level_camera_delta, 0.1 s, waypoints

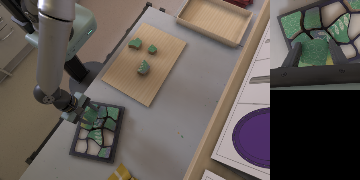R -203 663 113, 41 89 -19, -42 0 -91, 54. Camera 758, -3 94 33, 100 3 0

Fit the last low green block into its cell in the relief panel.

R476500445497475491487
